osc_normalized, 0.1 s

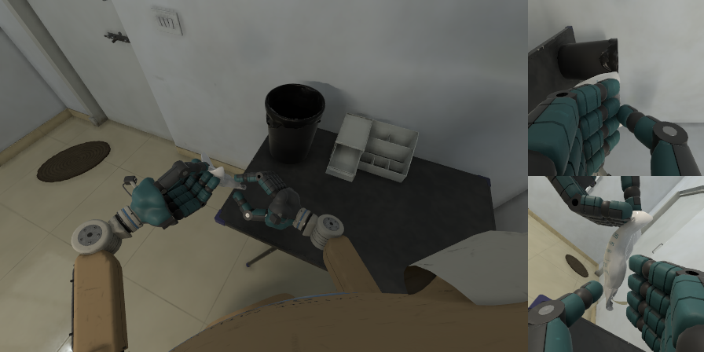R 463 -105 901, 79 61 1, 44 -58 69, 36, tips 0 -33 180, 43 28 183, 14 28 183, -14 28 183, -43 28 183. L 488 3 994, 41 -91 -3, 1 -3 100, 0, tips 0 14 180, 43 -5 184, 14 -5 184, -14 -5 184, -43 -5 184. Camera 85 -26 1488, 55 -20 -81, -35 -94 0

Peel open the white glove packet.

[0.031, 0.024, 0.001, 0.000, 0.000, 0.000, 0.65, 0.000, 0.006, 0.000, 0.000, -0.009, 0.000, 0.000, -0.009, 0.000, 0.000, -0.009, 0.000, 0.000, -0.009, 0.000, 0.000, 0.000, 0.000, 0.000, 0.000, 0.000, 1.00, 0.000, 0.000, 0.000, 0.000, 0.000, 0.000, 0.000, 0.000, 0.000, 0.000, 0.000, 0.000, 0.000, 0.000, 0.000]
